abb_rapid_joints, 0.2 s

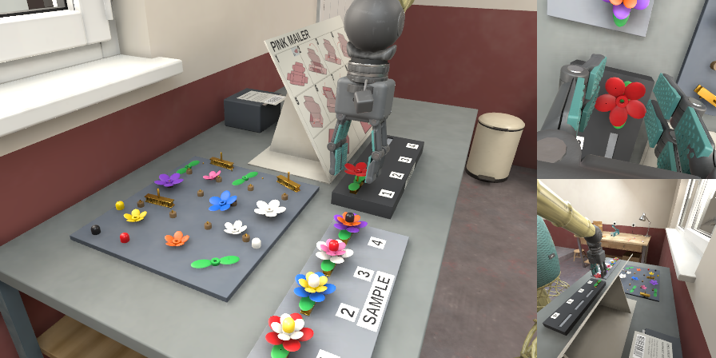R joints 139 39 42 131 -65 -53 1, 542 -123 87, 1 10 -99, 93 -37 -3, 51. Torso joints 524. Base. Camera 594 529 404, 13 -87 -48, -99 -16 1
MoveAbsJ [139.4,38.6,41.8,131.3,-65.3,-53.0,1.1], vmax, fine, tool0;
g_MoveTo 50.8;
Set_torso [524.5];
Set_base [0.0,0.0,0.0];

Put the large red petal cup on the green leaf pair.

MoveAbsJ [139.7,39.5,41.1,131.7,-65.7,-53.2,0.5], vmax, fine, tool0;
g_MoveTo 49.9;
